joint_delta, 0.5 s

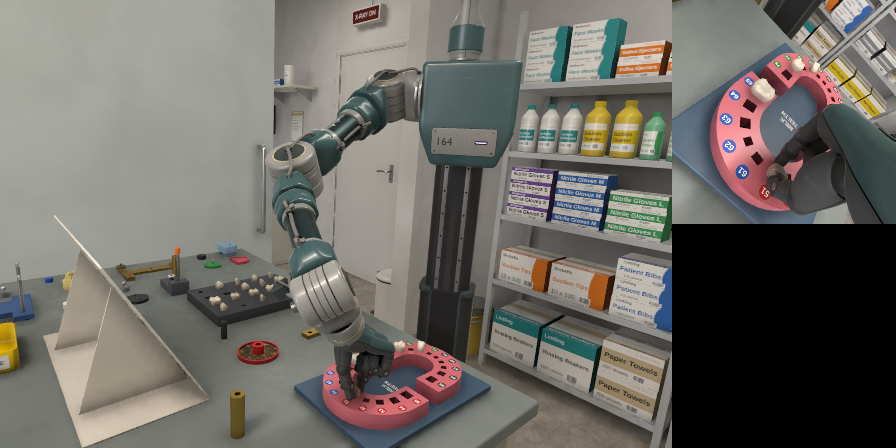R joints 59 20 -87 55 100 -89 -129, 483 -78 56, 0 1 -100, -94 33 0, 3, tips 16 34 124, 16 59 126, 7 45 63, -10 43 56, -22 42 51. Torso joints 907. Base. Camera 1081 101 459, -91 -35 -21, -36 93 4

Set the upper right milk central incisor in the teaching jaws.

R503505502510501497506508t500493500i500507500m500500502r500499501l501500500 B500500500
